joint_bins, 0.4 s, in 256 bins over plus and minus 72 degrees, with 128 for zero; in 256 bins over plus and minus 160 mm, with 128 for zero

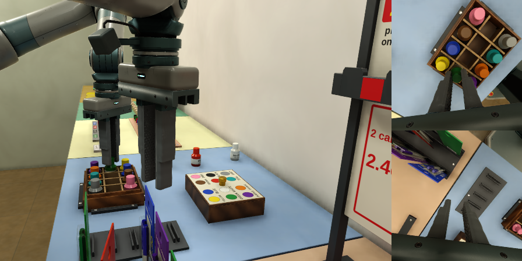R joints 113 52 -101 116 -74 90 -147, 525 -271 168, 0 0 -100, -50 87 0, 26. L joints 120 24 -122 128 -78 59 53, 446 91 72, -1 0 -100, -64 -77 1, 19. Torso joints 616. Base. Camera 476 -702 353, 24 94 -25, 97 -24 3

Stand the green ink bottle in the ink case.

128 128 128 128 128 128 128 51 127 127 128 128 126 128 129 0 128 128 128 128
